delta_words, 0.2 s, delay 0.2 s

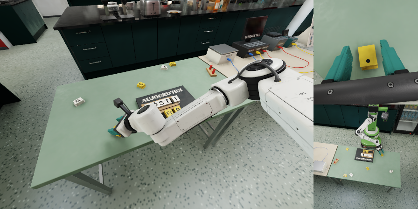R -180 438 279, -71 65 29, 37 0 93, 52. Base. Head -29 47. Camera 495, 0 73 68, 100 0 0

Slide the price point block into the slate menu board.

R left 3 down 8 away 1
